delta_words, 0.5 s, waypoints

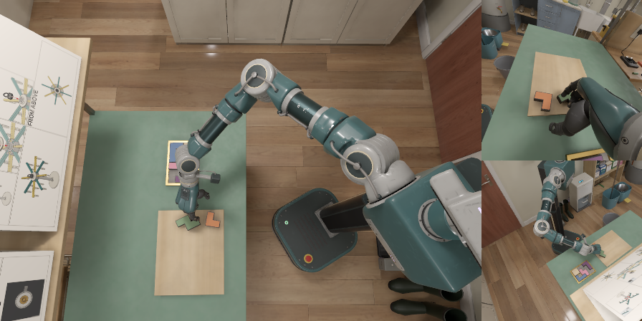R -129 1101 108, 29 95 -13, -41 0 -91, 43, tips 15 7 125, 15 86 126, 6 43 74, -10 40 66, -22 40 59. Base. Camera 1172, 0 97 24, 100 0 0

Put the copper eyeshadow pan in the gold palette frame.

R right 26 down 20 near 38 ccw 15 tipright 2 close 1t500500500i500500500m500500499r500500499l501500500 B500500500
